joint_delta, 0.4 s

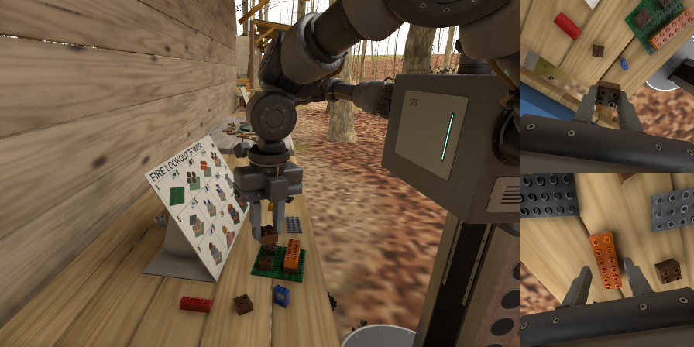R joints 106 69 -127 103 -67 1 -129, 425 -521 798, 0 0 -100, 94 -33 0, 50. L joints 124 19 -125 107 -59 24 -77, 511 171 964, 0 0 -100, -95 -31 0, 31. Torso joints 664. Base. Camera 557 622 1237, -7 -94 -34, -100 7 1

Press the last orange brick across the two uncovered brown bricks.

R442501541486510483494500 L500500500500500500500470 B500500500
